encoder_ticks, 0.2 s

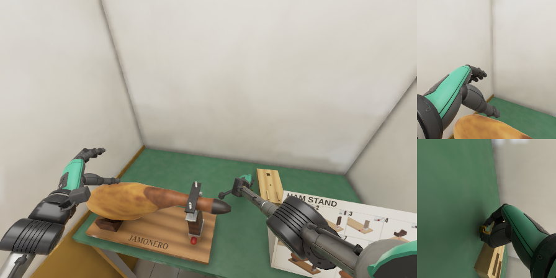R joints 40 7 -34 21 -32 -41 46, 565 -346 15, -9 -57 -82, 99 -14 -1, 5, tips 15 32 124, 16 59 125, 7 44 68, -10 40 60, -21 39 54. L joints -13 29 -2 130 -3 -31 67, 492 211 389, 71 -42 -57, -71 -41 -58, 93, tips 15 7 124, 21 -100 125, 4 -101 126, -12 -101 122, -27 -99 105. Torso joints 448. Base. Head -12 36. Camera 86 -18 744, 79 -17 -59, -21 -98 0
2500,2130,1664,2282,1680,1585,2569,5,15,32,124,16,59,125,7,44,68,-10,40,60,-21,39,54,1898,2383,2020,3526,2013,1692,2809,93,15,7,124,21,-100,125,4,-101,126,-12,-101,122,-27,-99,105,448,0,0,2048,1911,2456

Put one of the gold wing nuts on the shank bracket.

2440,2173,1689,2438,1723,1519,2494,0,16,39,122,17,52,123,7,44,65,-10,41,58,-21,40,52,1897,2383,2020,3528,2012,1692,2809,93,15,7,124,21,-100,125,4,-101,126,-13,-102,122,-28,-101,104,448,0,0,2048,1912,2455
